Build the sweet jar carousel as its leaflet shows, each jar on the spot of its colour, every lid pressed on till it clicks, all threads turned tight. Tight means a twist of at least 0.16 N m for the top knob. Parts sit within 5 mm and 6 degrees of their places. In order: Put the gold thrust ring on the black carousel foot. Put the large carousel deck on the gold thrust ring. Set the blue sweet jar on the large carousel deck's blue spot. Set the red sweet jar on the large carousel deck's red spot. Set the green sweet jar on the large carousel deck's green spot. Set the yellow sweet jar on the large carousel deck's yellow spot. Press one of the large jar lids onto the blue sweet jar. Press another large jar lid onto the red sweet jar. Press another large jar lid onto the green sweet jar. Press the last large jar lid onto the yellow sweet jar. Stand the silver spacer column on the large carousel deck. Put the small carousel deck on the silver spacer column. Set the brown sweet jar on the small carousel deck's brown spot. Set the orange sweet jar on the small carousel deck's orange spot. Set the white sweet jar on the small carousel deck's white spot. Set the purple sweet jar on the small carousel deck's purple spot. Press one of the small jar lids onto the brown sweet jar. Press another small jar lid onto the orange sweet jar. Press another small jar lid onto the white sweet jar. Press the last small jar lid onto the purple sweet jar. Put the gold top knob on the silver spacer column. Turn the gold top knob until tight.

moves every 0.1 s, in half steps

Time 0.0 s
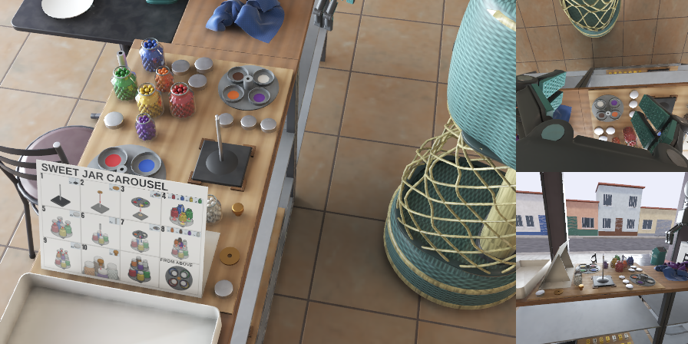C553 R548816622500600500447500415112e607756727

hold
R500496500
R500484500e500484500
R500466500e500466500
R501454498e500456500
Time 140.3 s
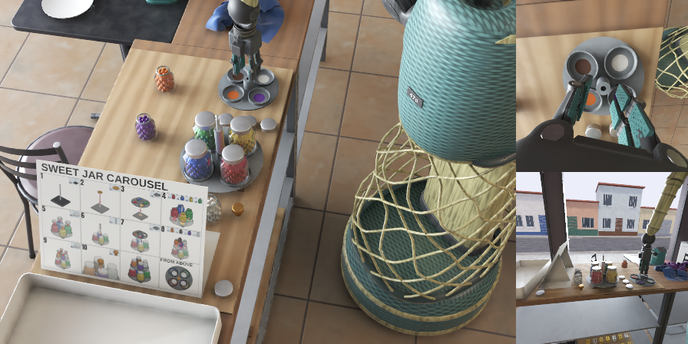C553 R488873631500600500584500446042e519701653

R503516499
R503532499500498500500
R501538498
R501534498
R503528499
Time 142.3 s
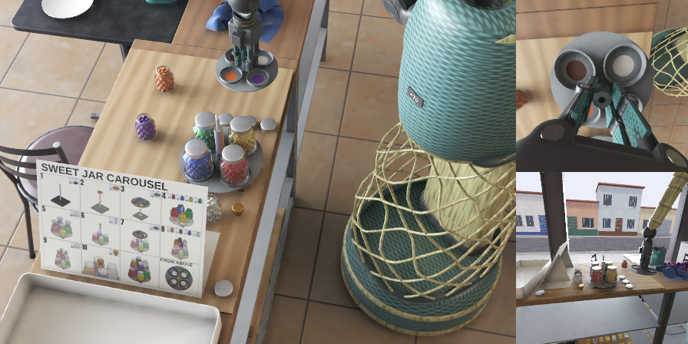C553 R488861630499600500585501448025e531695661

R494402472501484498500e583456502
R490412460500476500500e567442421
R487430444500470500500e546452408
R486448435500464500500e524476443
R485466439500462500500
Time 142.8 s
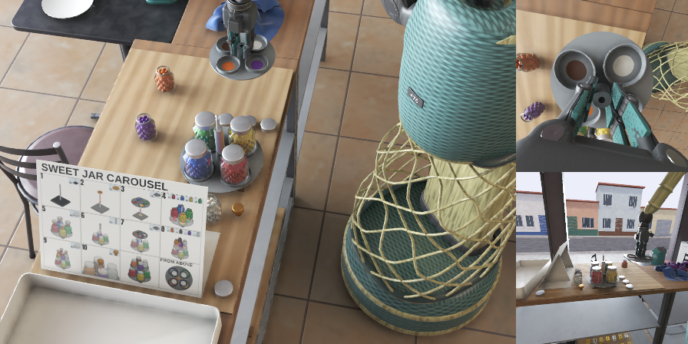C553 R486839618500600501595500469025e547684649

R482476442498462499500
R483480438498462499500
R486478435500464500500
R486476435499464502500
R486476437500462500500
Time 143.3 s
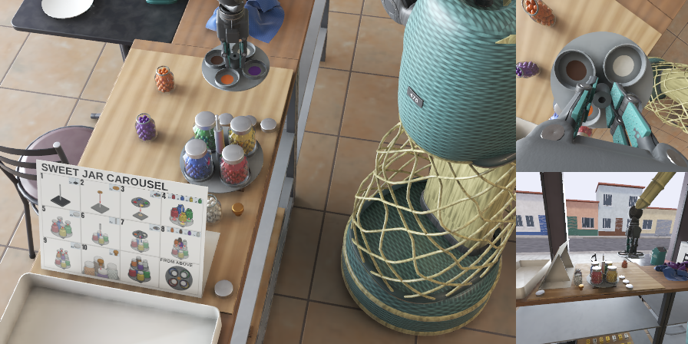C553 R481833602500600501600500504025e544685649

R483478438498462499500
R484478436498464499500
R486478437499464502500
R486476437499462502500
R486478437498462499500e462524515
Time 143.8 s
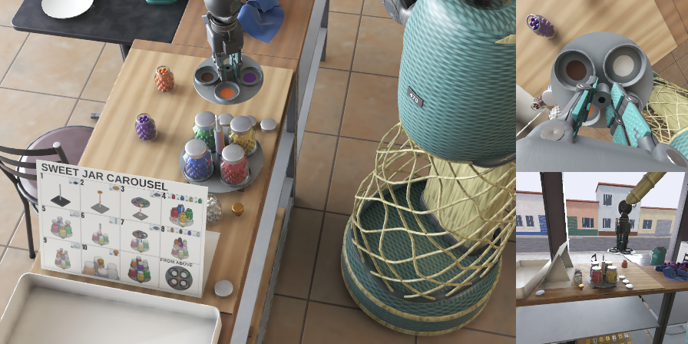C553 R477827585500600501592500538025e538688648

R485478439498464499500e458528514
R483478438498464499500
R486478437500462500500
R486476435499462502500
R486478437499464502500
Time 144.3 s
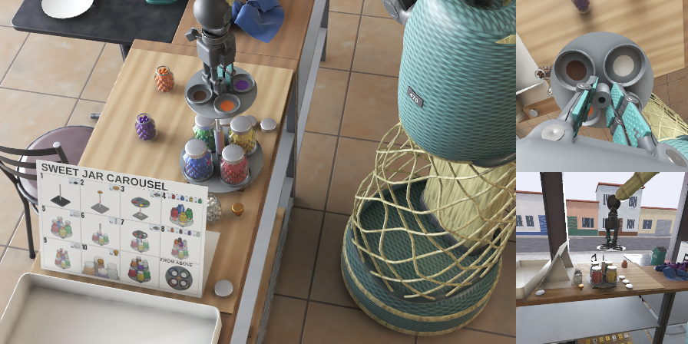C553 R472822568500600501573500568025e528693648

R487498446498468499500
R488522453498472499500
R492534469498482499500
R499534487500492500500
R501520496
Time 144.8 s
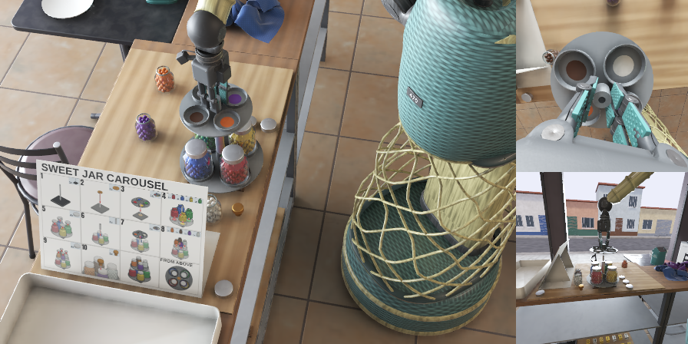C553 R470827558501600500557499582025e519698642

R502510501
hold
R500500500
hold
hold
R503498497
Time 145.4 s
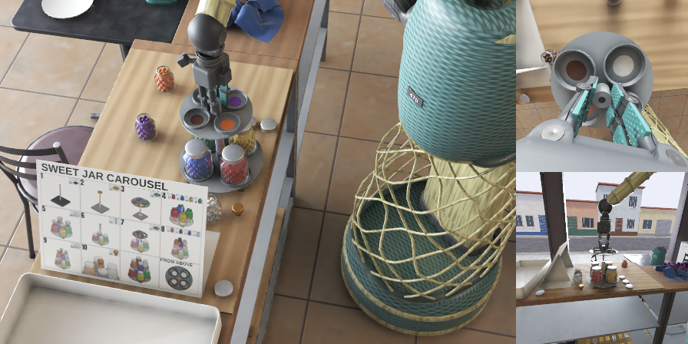C553 R470828558500600500557500582025e518699641

R505500498
R503506497
R501512498
R500516500
R502516501
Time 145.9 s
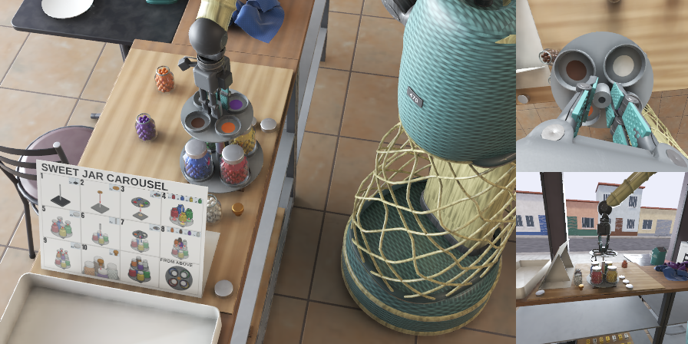C553 R470831557500600500558500582025e518699639

R502516501
R500514500
R500508500
hold
hold
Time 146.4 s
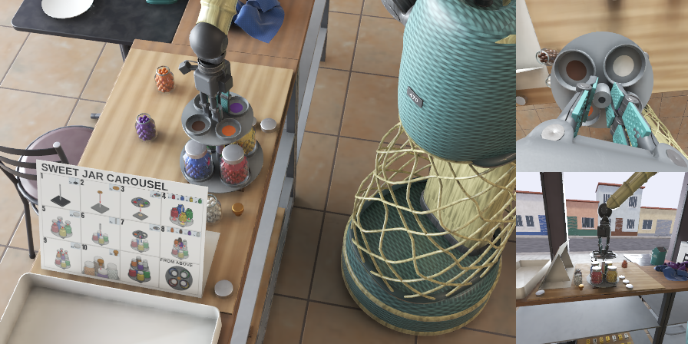C553 R470834558500600500558500582025e516700638

hold
R501518498
R501536498
R500544500
R502538501
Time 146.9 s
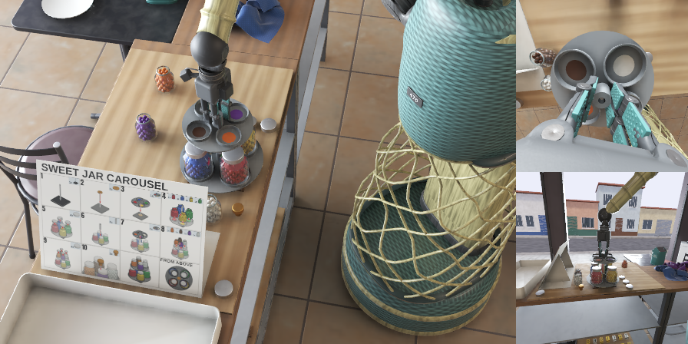C553 R470841557500600500557500582025e514702635

R503530499
R503522499
R503512499
hold
hold
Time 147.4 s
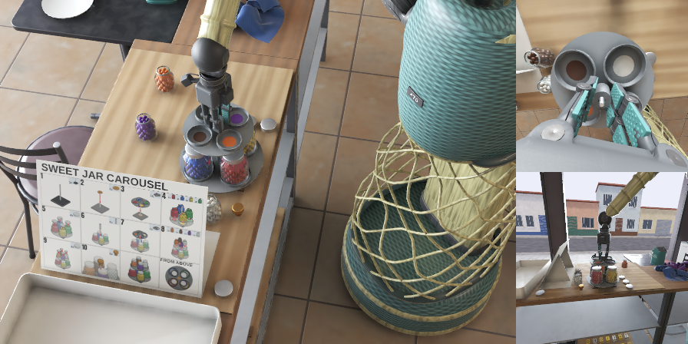C553 R470845557500600500557500582025e512703633

R503504499500500500514
hold
hold
hold
R501484498
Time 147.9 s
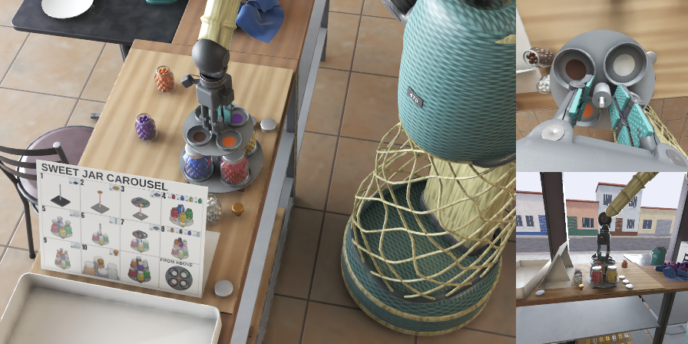C553 R470845557500600500557500582040e511703633

R497462497
R487446482500498500504
R471442459500494500500
R455460438500492500507
R445490425500492500500
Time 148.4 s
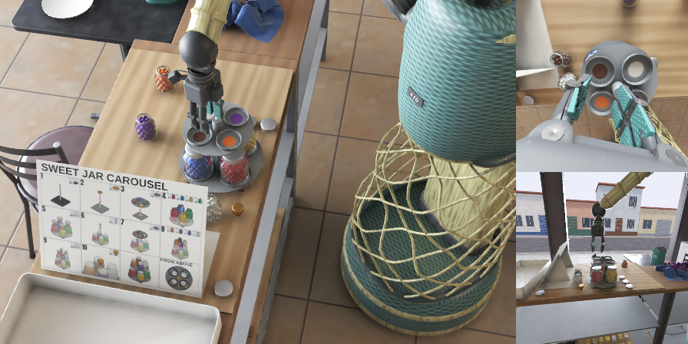C553 R463833547500600500554500584047e512703632

R445514421500492500504
R445526421500492500500
R448536424499492502500
R452550430499494502500
R458564437499494502504
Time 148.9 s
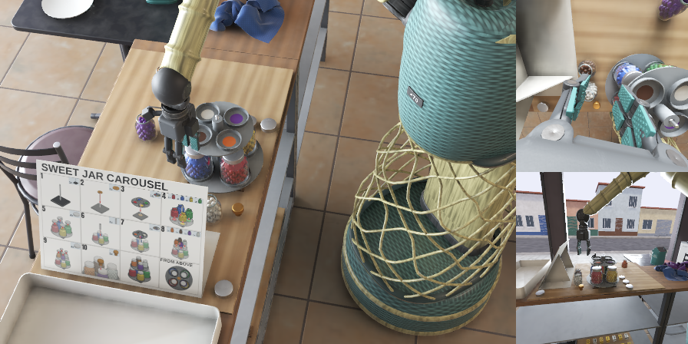C553 R449843527500600501548499588053e500714614

R465578446e456562442
R477582459
R487578473497498501500
R494562483
R497544490
